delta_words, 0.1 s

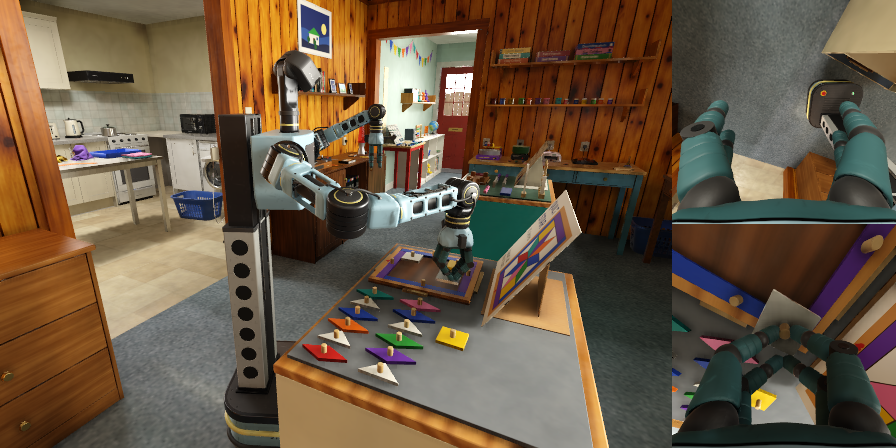R 308 423 871, 0 100 0, 100 0 6, 7, tips 19 -11 130, 19 12 131, -19 5 128, -19 -7 129. L 177 244 1635, 0 100 0, -6 0 -100, 112, tips 19 66 131, 19 -66 131, -19 -66 131, -19 66 131. Base. Camera 504, 0 31 95, 100 0 0

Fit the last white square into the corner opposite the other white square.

R right 8 down 8 away 31 tipaway 0 close 7t500507497i500489496m500494498r500506497 L right 0 tipaway 0 B500500500
